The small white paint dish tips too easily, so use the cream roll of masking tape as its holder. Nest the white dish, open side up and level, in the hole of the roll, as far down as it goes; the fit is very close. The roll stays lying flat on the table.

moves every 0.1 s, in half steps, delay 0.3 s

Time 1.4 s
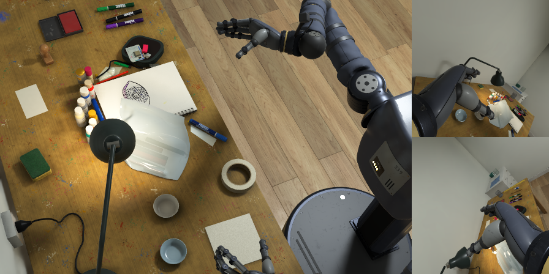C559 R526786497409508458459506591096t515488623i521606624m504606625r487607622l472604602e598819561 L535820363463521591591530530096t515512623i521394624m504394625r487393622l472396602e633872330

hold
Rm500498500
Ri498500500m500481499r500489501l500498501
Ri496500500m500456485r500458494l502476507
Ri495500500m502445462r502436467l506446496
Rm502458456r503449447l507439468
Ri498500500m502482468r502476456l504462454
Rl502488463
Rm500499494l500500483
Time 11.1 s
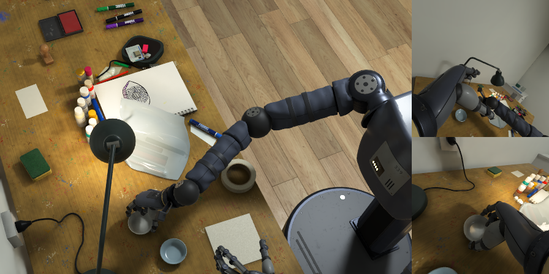C559 R467898409480593469414499552051t515501625i515591626m506544572r490540565l478539558e552851472 L535820363463521591591530530096t515512623i521394624m504394625r487393622l472396602e633873330

Rm500500497r500500497l500500498
R501498501m501500497r500500497l500500498
R501480501
R504460504m500500497r500501497l500501498
R523444513e488478540
R546440526m500500497l500501498e489484566
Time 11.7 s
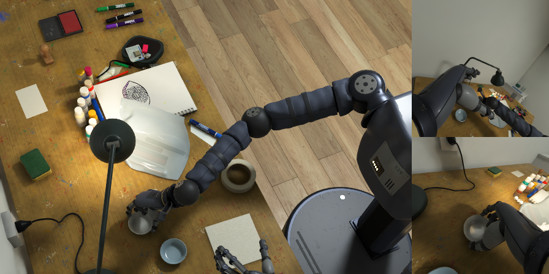C559 R467897409481593469414500552051t515501624i515591625m506544567r490540559l479540554e551850473 L535820363463521591591529530096t515512623i521394624m504394625r487393622l472396602e633873330

R568458541500502497500
R584480550500502497500m500501498r500501499l500501499
R593496553500502500500
R594500554500502500500
R596502555500502497500t501512501r499502499e517508576
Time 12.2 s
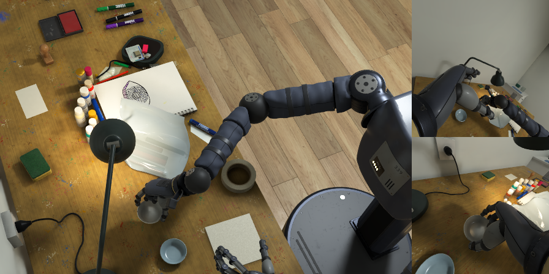C559 R478885416480593469415500553051t515501624i515591625m507544563r490541557l478541551e550849490 L535820363463521591591530530096t515512623i521394624m504394625r487393622l472396602e633872330

R596500555500504497500e519502571
R596500555e521502566
R594502554501502499500
R594502554501504499500
R594502554
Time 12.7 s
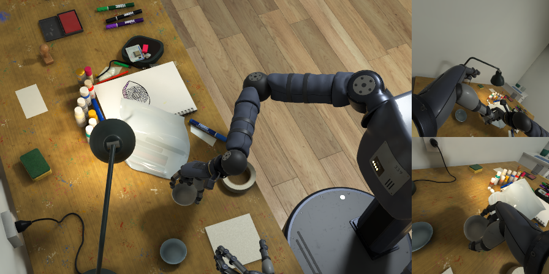C559 R504884431479593469416500555051t515501625i515591625m506545562r490543556l478542551e556852511 L535820363463521591591530530096t515512623i521394624m504394625r487393622l472396602e633873330

R593502553500502497500e526496554
R588502552500502497500e525492547
R577506544501502499500e523496540
R562512536e521500530
R543518524
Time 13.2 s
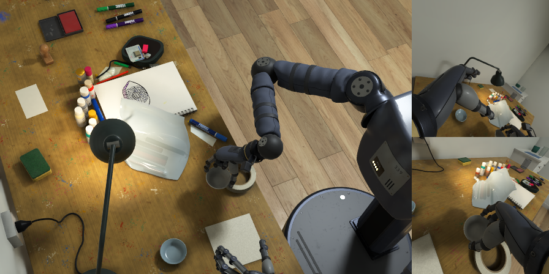C559 R530884446479593469418500557051t515501625i515591625m506545562r490543556l478542551e563852526 L535820363463521591591530530096t515512623i521394624m504394625r487393622l472396602e633873330

R525520515
R510512507
hold
hold
R500508500
